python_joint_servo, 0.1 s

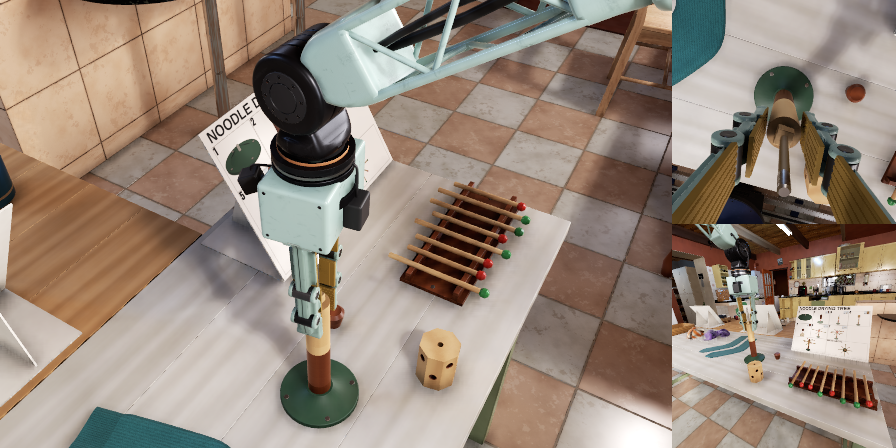R joints 4 50 76 0 54 166, 960 -65 200, 0 0 -100, 17 -99 0, 39. Torso joints 143. Camera 653 400 856, 38 -63 -67, -86 -51 0
arm.servo_j([0.070, 0.866, 1.331, -0.001, 0.942, 2.902])
arm.gripper.move(0.039)
torso.move(0.143)

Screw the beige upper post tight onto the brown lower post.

arm.servo_j([0.070, 0.866, 1.331, 0.000, 0.942, 2.910])
arm.gripper.move(0.049)
